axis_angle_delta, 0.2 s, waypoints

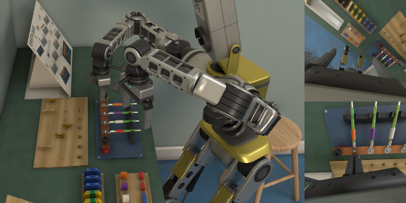R 308 -364 85, 0 0 -100, 26 97 0, 3. L 401 45 311, 0 0 -100, 0 -100 0, 110. Base. Camera 986 986 1152, -46 -67 -58, -84 54 4

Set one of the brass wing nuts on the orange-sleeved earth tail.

right position: 0.0 0.0 -0.4; rotation: 0.09 0.47 0.88 0.3; gripper: 0.0
left position: 0.0 0.0 0.0
base: 0.0 0.0 0.0
